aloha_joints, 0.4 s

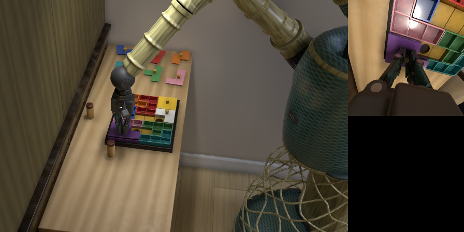R joints 136 0 3 96 -3 -40 117, 795 -199 64, 0 1 -100, -92 39 0, 12. Torso joints 541. Camera 1086 1117 1291, -27 -71 -65, -95 29 7
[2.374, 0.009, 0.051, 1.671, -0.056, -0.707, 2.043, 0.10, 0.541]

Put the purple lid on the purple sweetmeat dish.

[2.363, 0.015, 0.058, 1.669, -0.072, -0.698, 2.056, 0.00, 0.541]
